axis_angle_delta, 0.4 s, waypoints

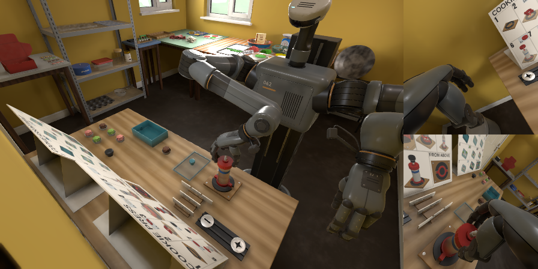R 460 -28 139, 0 2 -100, 26 -97 -2, 50, tips 16 10 123, 26 76 125, 6 77 124, -14 43 56. L 500 318 223, 6 1 -100, -98 -21 -6, 60, tips 17 -8 124, 27 -85 124, 6 -84 125, -13 -40 67. Base. Camera 893 228 647, -60 -51 -62, -66 75 2

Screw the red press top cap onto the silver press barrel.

right position: 0.0 -0.7 -0.5; rotation: -0.15 0.06 -0.99 6.6; gripper: 3.5; thumb: 0.1 2.3 -0.3; index: 0.0 -0.6 -0.1; middle: 0.0 -0.8 -0.2; ring: 0.0 0.0 0.0
left position: 0.1 -0.1 0.0; rotation: 0.62 0.77 -0.16 0.1; gripper: 6.0; thumb: 0.0 0.0 0.0; index: 0.0 0.0 0.0; middle: 0.0 0.0 0.0; ring: 0.0 0.0 0.0
base: 0.0 0.0 0.0
